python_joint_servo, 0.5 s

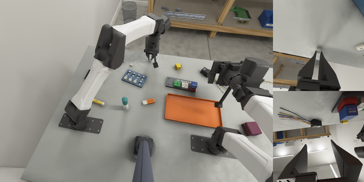R joints -1 -39 154 2 84 -6, 358 -294 110, 89 8 -46, -12 99 -5, 75. L joints 33 54 48 64 103 38, 497 31 23, 33 6 -94, -12 99 2, 13. Camera -93 12 629, 50 9 -86, 17 -99 0
right.servo_j([-0.022, -0.681, 2.687, 0.043, 1.467, -0.108])
right.gripper.move(0.075)
left.servo_j([0.578, 0.939, 0.836, 1.117, 1.806, 0.666])
left.gripper.move(0.013)

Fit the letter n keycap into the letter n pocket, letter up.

left.servo_j([0.581, 0.341, 1.700, 0.633, 1.689, 0.493])
left.gripper.move(0.012)
